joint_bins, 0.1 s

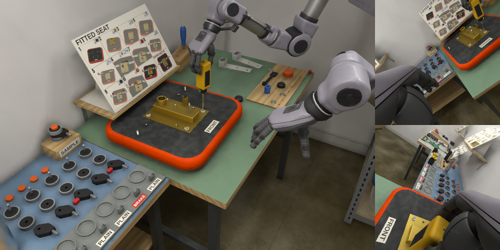R joints 16 0 109 19 -92 -24, 529 -216 252, -1 1 -100, 86 51 0, 36, tips 17 19 124, 23 70 125, 5 70 125, -12 43 56, -28 40 50. L joints 10 36 124 52 -89 -18, 475 325 325, 6 6 -100, -74 67 0, 96, tips 15 12 123, 26 -105 124, 5 -106 125, -16 -106 122, -40 -102 103. Torso joints 578. Base. Camera 819 894 893, -15 -77 -62, -98 22 -3

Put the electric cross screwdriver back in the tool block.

129 129 127 132 127 124 55 128 128 128 128 128 128 128 128 128 128 128 128 128 128 128 128 128 128 128 128 128 255 128 128 128 128 128 128 128 128 128 128 128 128 128 128 128 128 128 128 128
